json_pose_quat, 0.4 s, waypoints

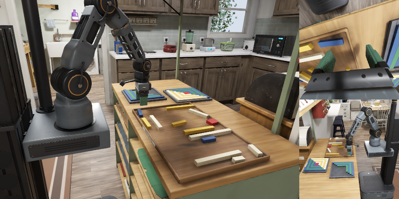R 409 168 69, -1 1 -100, 10 100 1, 84. Base. Camera 103 -757 435, 33 88 -35, 94 -35 2
{"arm": {"position": [0.409, 0.168, 0.069], "rotation": [0.003, -0.050, -0.999, -0.003], "gripper": 0.084}, "base": [0.000, 0.000, 0.000]}

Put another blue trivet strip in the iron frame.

{"arm": {"position": [0.384, 0.118, 0.058], "rotation": [0.003, -0.068, -0.998, -0.001]}}
